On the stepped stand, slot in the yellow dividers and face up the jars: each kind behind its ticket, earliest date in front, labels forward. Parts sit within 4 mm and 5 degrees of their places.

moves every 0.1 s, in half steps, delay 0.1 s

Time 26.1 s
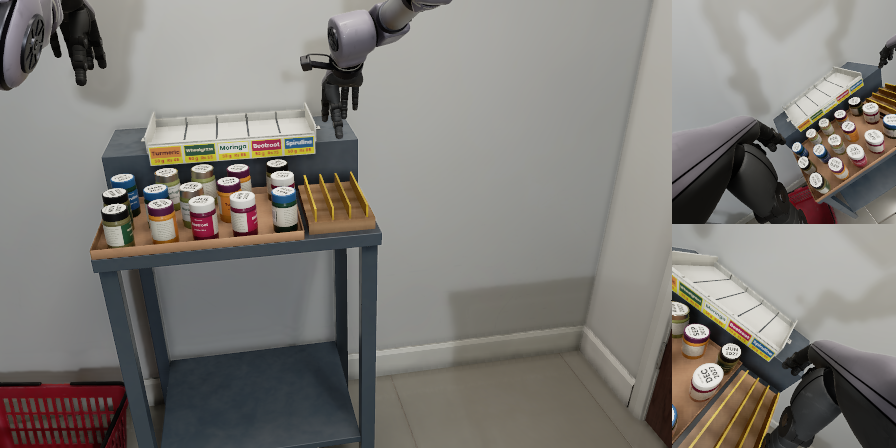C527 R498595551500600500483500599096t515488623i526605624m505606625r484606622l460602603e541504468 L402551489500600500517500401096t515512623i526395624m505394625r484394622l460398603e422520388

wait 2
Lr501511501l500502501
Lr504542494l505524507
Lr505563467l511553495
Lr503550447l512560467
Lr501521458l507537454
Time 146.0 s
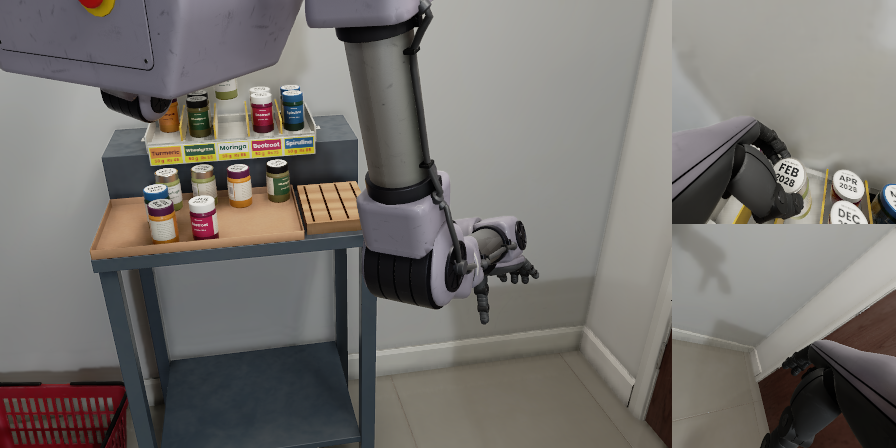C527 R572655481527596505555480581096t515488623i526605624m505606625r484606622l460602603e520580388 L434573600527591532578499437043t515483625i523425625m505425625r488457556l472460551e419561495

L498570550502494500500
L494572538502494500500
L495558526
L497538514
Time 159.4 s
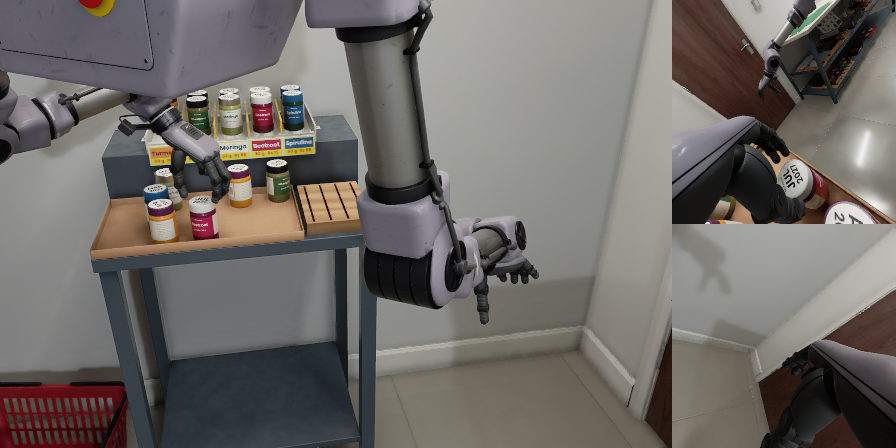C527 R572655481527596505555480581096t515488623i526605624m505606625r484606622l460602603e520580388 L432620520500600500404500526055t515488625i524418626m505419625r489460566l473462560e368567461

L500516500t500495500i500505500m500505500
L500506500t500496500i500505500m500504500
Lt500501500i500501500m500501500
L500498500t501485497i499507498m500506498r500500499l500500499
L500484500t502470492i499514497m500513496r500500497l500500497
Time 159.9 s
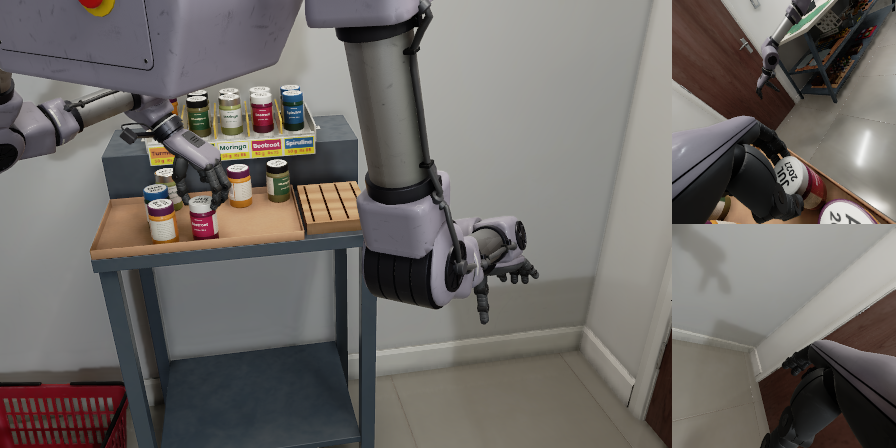C527 R572655481527596505555480581096t515488623i526605624m505606625r484606622l460602603e520580388 L432623520500600500404500526045t515484625i523424626m505424625r489460566l473462560e370569460

L500466502t503464489i499517496m500516495
L500450506500498500500t503470492i499516497m500515496r500500497l500500497
L502444508500496500500t503472493r500500497l500500498
L505436514500496500500t503476494i499514498m500513497l500500498
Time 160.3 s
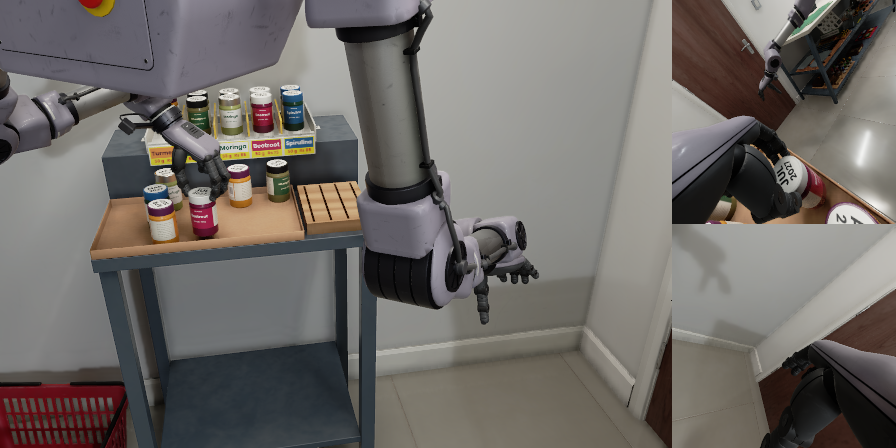C527 R572655481527596505555480581096t515488623i526605624m505606625r484606622l460602603e520580388 L432617520500600500403500526041t514481624i523424625m505425625r489460563l473462556e367567462

L507432520500494500500t502480495i499511498m500510497r500500497l500500498
L511430528500494500500t502485497i499509499m500508498l500499498
L513428531500492500500t501488498i499507499m500506498r500499497l500499498
L518428537500492500500t501489499i500506499m500505499l500499498
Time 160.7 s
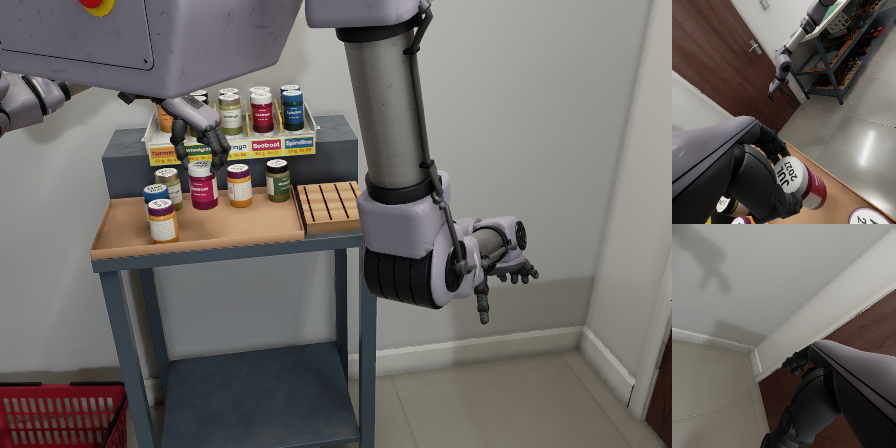C527 R572655481527596505555480581096t515488623i526605624m505606625r484606622l460602603e520580388 L434603524500600500402500522042t515482624i523425625m505425625r489460559l473462554e363561468

L520432545500490500500t501490499r500499498l500499498
L524436553500490498500t501488498r500499498
L528438559500490500500t501486498i499507499m500506499r500499499l500499499
L533442567500490500500t502485498m500507498r500499499
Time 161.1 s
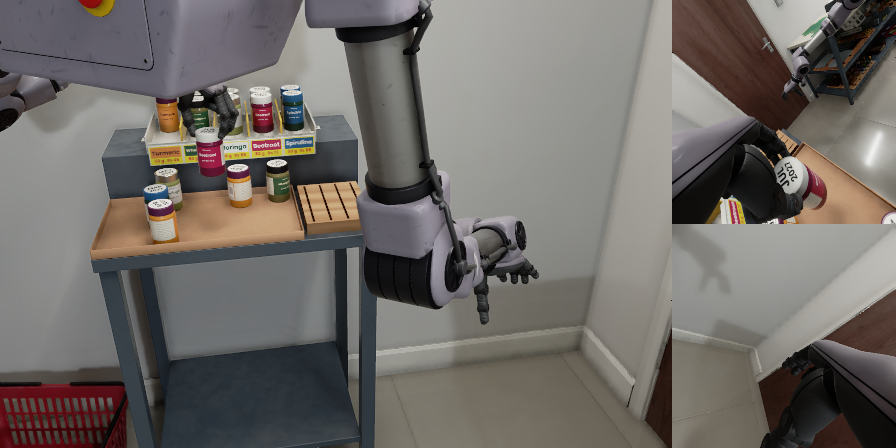C527 R572655481527596505555480581096t515488623i526605624m505606625r484606622l460602603e520580388 L438589533500600500401500515043t515483624i523425625m505425625r488458557l472461551e366559477

L537448573500490500500t502484497i499508499
L537456577500490500500r500499500
L539462582500488500500t501485497
L540470586500488500500
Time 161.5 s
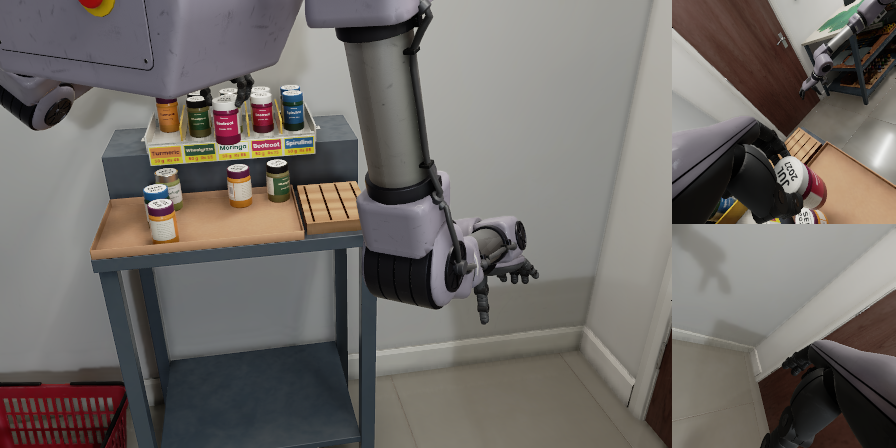C527 R572655481527596505555480581096t515488623i526605624m505606625r484606622l460602603e520580388 L445579548500600500400500508042t515482624i523425625m505425625r488457556l472460551e382560489

L540476588500490500500
L538486589502490502500
L536494589502490502500
L529506583502490500500
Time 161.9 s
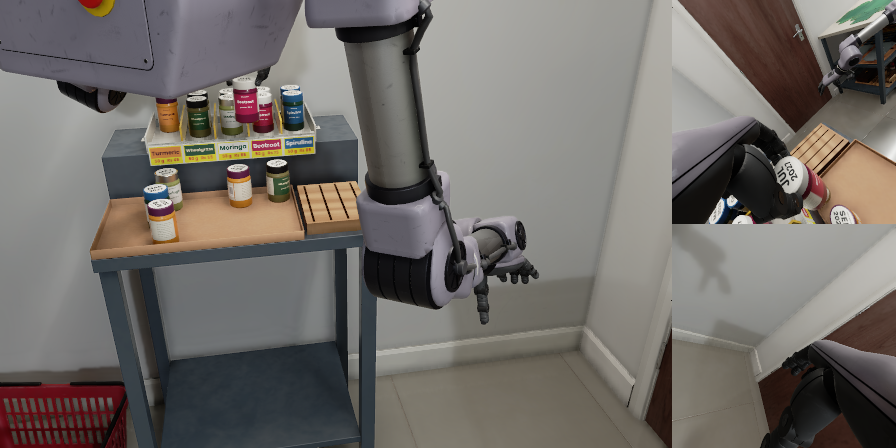C527 R572655481527596505555480581096t515488623i526605624m505606625r484606622l460602603e520580388 L452574566500600499400500501042t515482624i523425626m505425625r488457556l472460551e403556500

L523516581502490500500
L511530572502490500500
L503538562504492502500
L496548546504494502500
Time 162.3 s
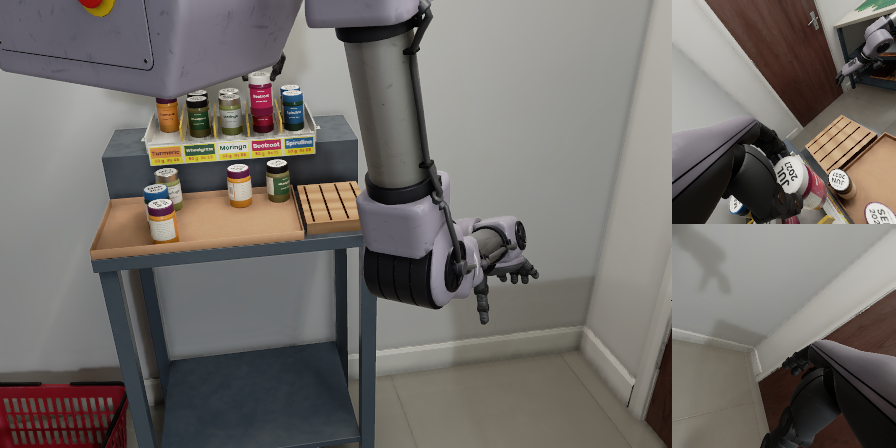C527 R572655481527596505555480581096t515488623i526605624m505606625r484606622l460602603e520580388 L457576582500600498400500494042t515482624i523425626m505425625r488457556l472460551e415547508

L493550534502496500500
L493534518
L496514508502498500500
hold
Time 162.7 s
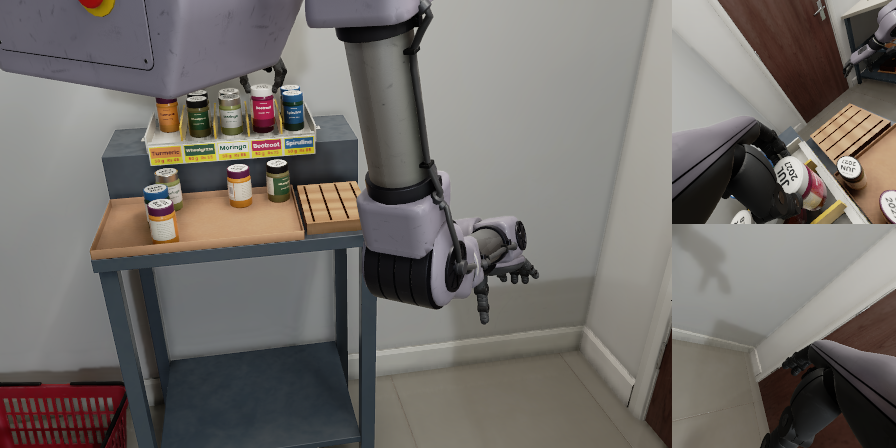C527 R572655481527596505555480581096t515488623i526605624m505606625r484606622l460602603e520580388 L457585589500600499400500491042t515482624i523425626m505425625r488457556l472460551e419542512

hold
L498510502500502500500
L498522504500504500500
L500534504500504500500
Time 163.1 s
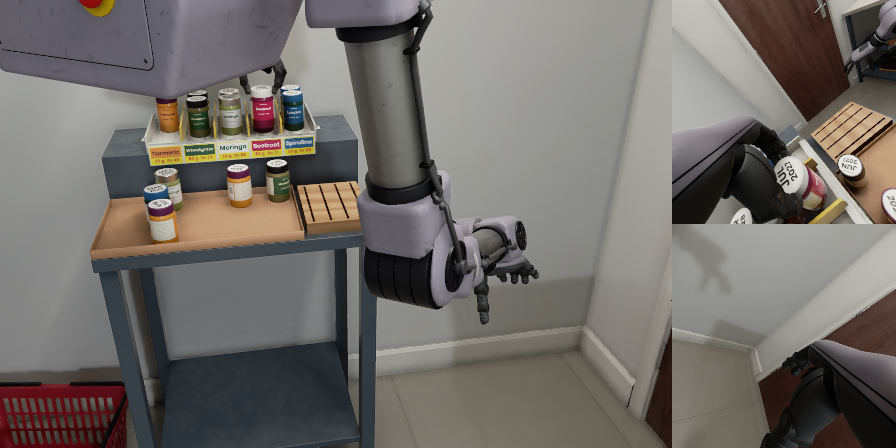C527 R572655481527596505555480581096t515488623i526605624m505606625r484606622l460602603e520580388 L457586589500600500400500491042t515482624i523425626m505425625r488457556l472460551e419542512

L500536502t500489499i500506499m500505499
L500530500t500496500i500502500m500502500
L500516500t500501500i500499500m500499500
L500504502
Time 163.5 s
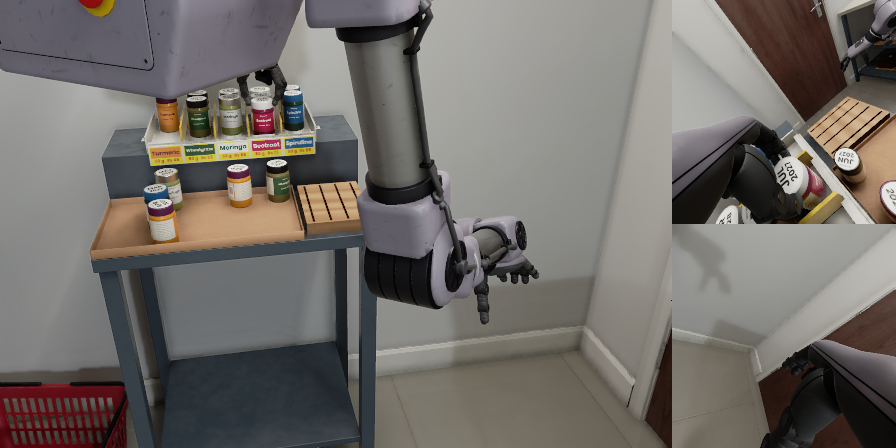C527 R572655481527596505555480581096t515488623i526605624m505606625r484606622l460602603e520580388 L456593590500600499400500493043t515483625i523425626m505425625r488457556l472460551e421540512

Li500499500m500499500
Lt500501500i500499500m500499500
L500498500t500503500i500497500m500497500
L500486500t500506500i501494500m500494500r500501503l500501502
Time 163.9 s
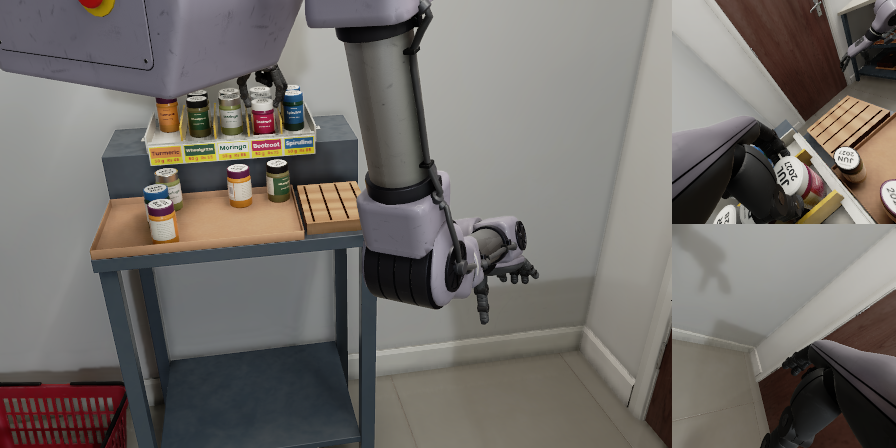C527 R572655481527596505555480581096t515488623i526605624m505606625r484606622l460602603e520580388 L456593590500600500400500493047t515485624i523423626m505423625r488457556l472460551e421540512

L500478496500502500500t500504500i500495500r500501505l500502505
L501478482500508500500t500501500i500498500r500501505l501502505
L501488466502518500500r500501505l500501505
L494506450502526500500r500501504l500500504
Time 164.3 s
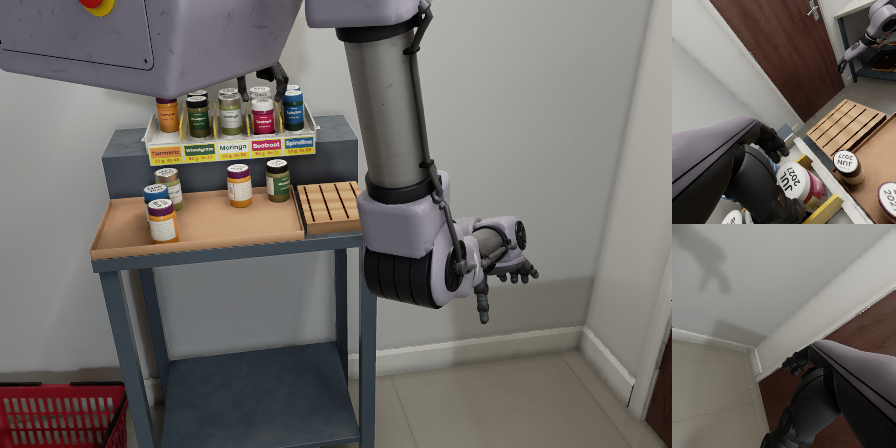C527 R572655481527596505555480581096t515488623i526605624m505606625r484606622l460602603e520580388 L457589588500600500400500496056t515489624i524418626m505418625r488458561l473462556e420542512

L485522439502532500500r500502504
L477536433502536500500
L471548431502540500500
L467558435500542500500
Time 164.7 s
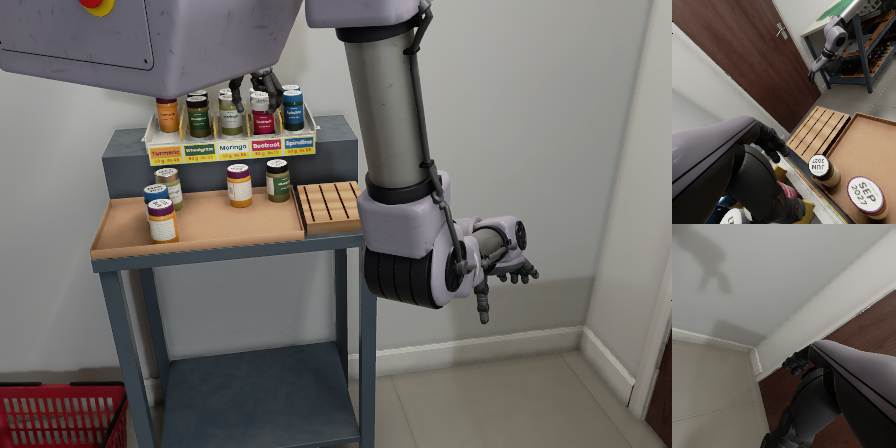C527 R572655481527596505555480581096t515488623i526605624m505606625r484606622l460602603e520580388 L453594575500600503402500520056t515488624i524418626m505418625r489460566l473462559e414551505

L468566443498542500500
L468570453498538502500
L473568465498534502500
L477562481496528502500
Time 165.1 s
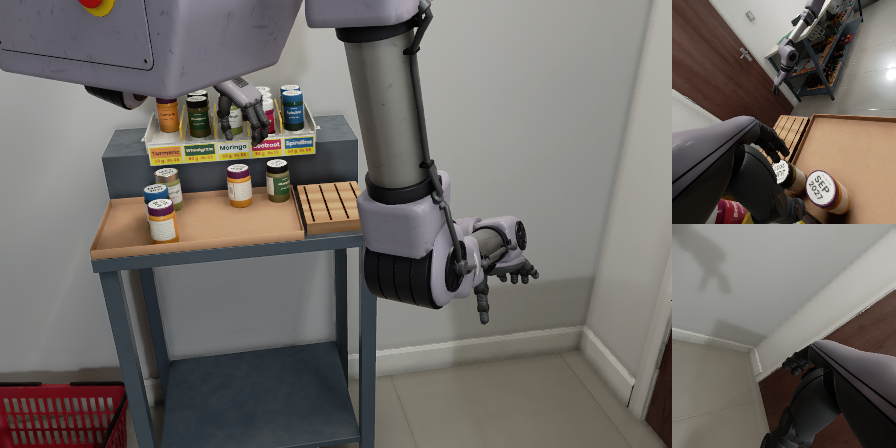C527 R572655481527596505555480581096t515488623i526605624m505606625r484606622l460602603e520580388 L447608564500600502411499546056t515488624i524418626m505418625r489460566l473462559e410556500

L480550493496522502500
L488528500
hold
L500502500500500500500
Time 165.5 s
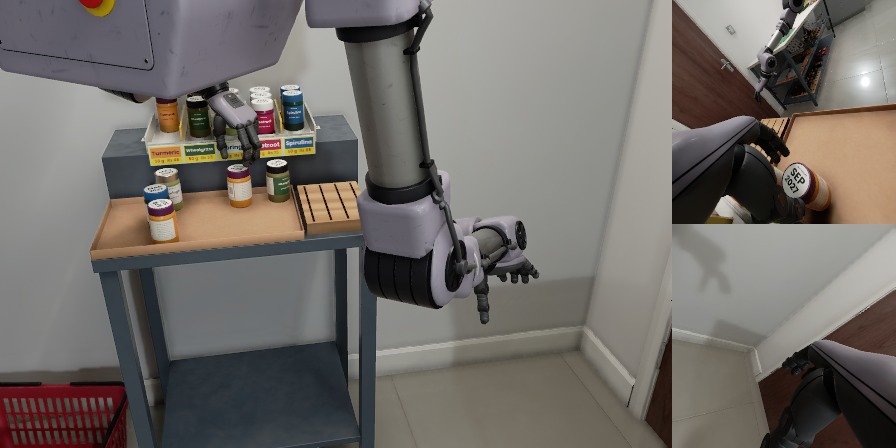C527 R572655481527596505555480581096t515488623i526605624m505606625r484606622l460602603e520580388 L443616563500600500418500557056t515488624i524418626m505418625r489460566l473462559e413555502

hold
hold
L500514500
L502528498t500498500i500501500m500502500
L502534498t500495500i500505500m500505500
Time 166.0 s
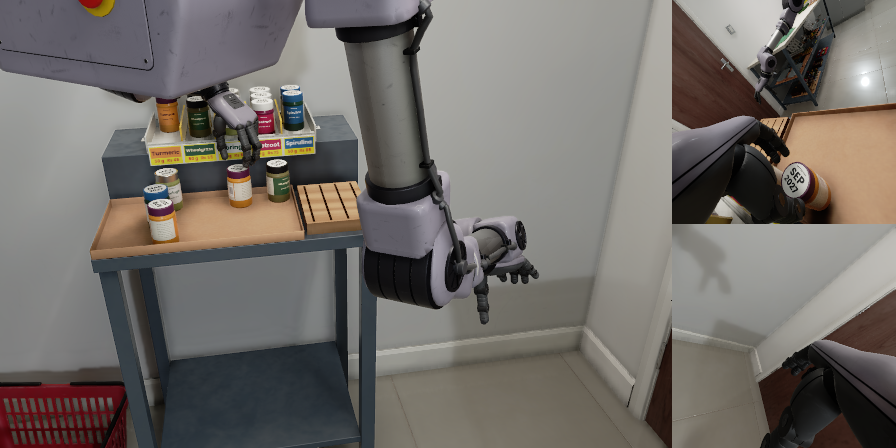C527 R572655481527596505555480581096t515488623i526605624m505606625r484606622l460602603e520580388 L443617563500600500418500557056t515488624i524418626m505418625r489460566l473462559e414554502

L502526500m500505500
L500516502500500500500t500496500i500505500m500505500
Lt500496500i500505500m500505500
Lt500499500i500501500m500501500
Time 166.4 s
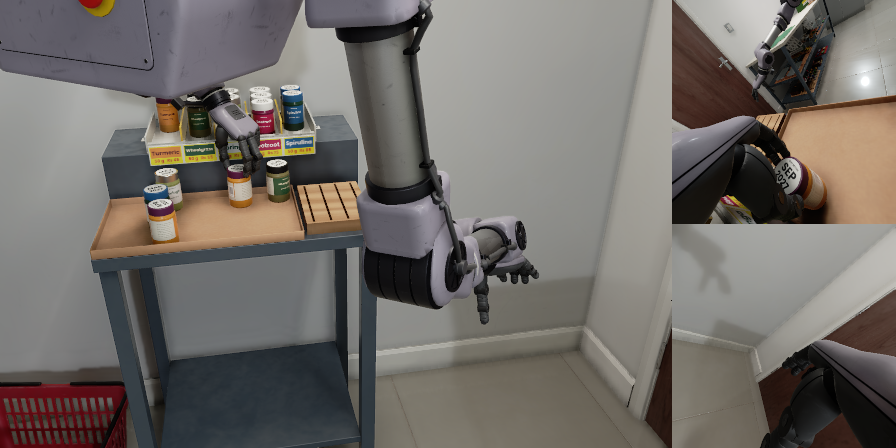C527 R572655481527596505555480581096t515488623i526605624m505606625r484606622l460602603e520580388 L444623563500600500418500558046t515484624i523423626m505423625r489460566l473462559e416552504

L498498500t501485498i499507499m500506498r500499499l500500499
L498484500t502470493i499514497m500513496r500500497l500500497
L500468500t503466490i499517496m500515495
L500458500500498500500t503472493i499515497m500513496r500500497
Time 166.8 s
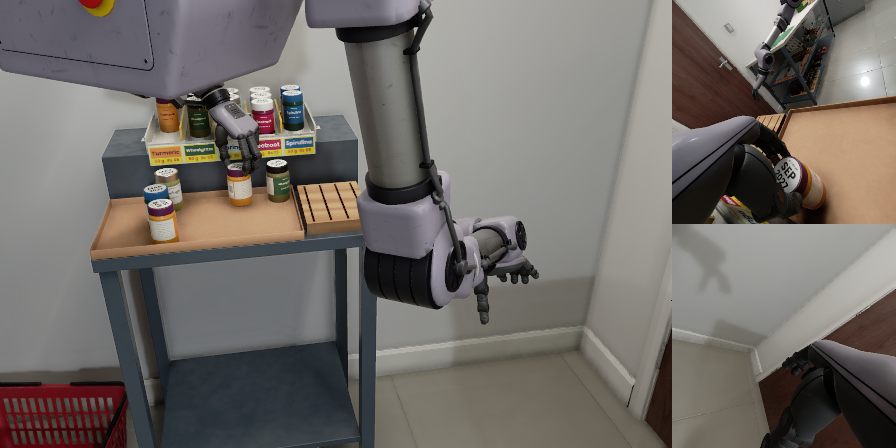C527 R572655481527596505555480581096t515488623i526605624m505606625r484606622l460602603e520580388 L444621563500600500418500557042t514481624i523424625m505425625r489460564l473462557e416553503

L500454500500494500500t503475494m500514496r500500497l500500498
L500454500500488500500t503479495i499513498m500512497l500500498
L500454500498482500500t502483497i499510499m500510498r500500497l500500498
L498454500498476500500t502487498i499508499m500508499l500499498
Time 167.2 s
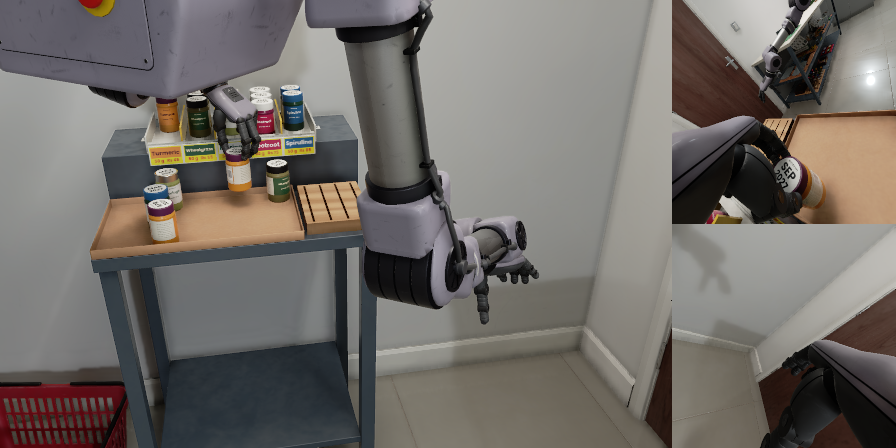C527 R572655481527596505555480581096t515488623i526605624m505606625r484606622l460602603e520580388 L444612562499600501415499553042t515482624i523425626m505425625r489460560l473462555e411556501

L500452500500472500500t501489498i499507499m500506499r500499497l500499498
L500452500500466498500t501491499i500506499m500505499l500499498
L500452500500464498500t501493499i500505499m500504499r500499499
L500454500500462500500t501493499i500504499r500499500
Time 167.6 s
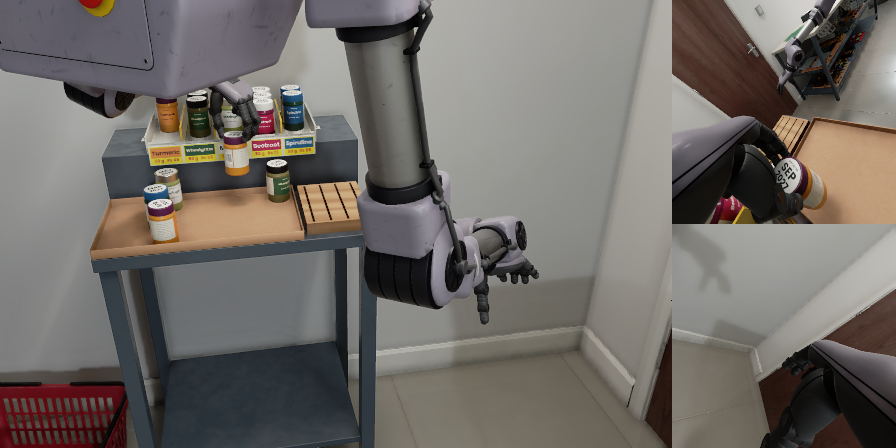C527 R572655481527596505555480581096t515488623i526605624m505606625r484606622l460602603e520580388 L444602562500600500406500533043t515483625i523425626m505425626r488459557l473461552e403559497

L502452500500460500500t501492499i500504499
L502454498500458498500t501488498i500506499m500505498r500499500
L500452500500458498500t501485498i499507499m500507498r500499499l500499500
L500452500498458500500t501483497i499508499l500499499
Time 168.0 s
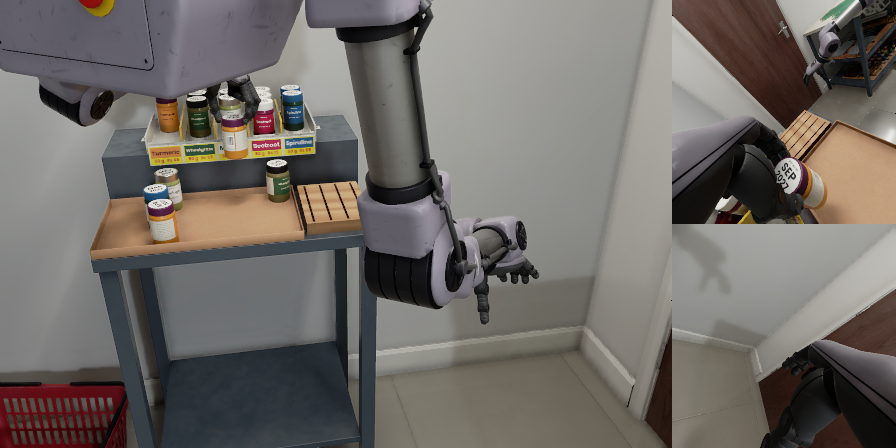C527 R572655481527596505555480581096t515488623i526605624m505606625r484606622l460602603e520580388 L444592562500600501400500505043t515483624i523425625m505425625r488458557l472461552e395561493

L500452500498458500500t501483497i499509499m500508498
L500454500500460500500
L500456500500460500500t502484497
L500456502500460500500t502485497i499508498m500507498
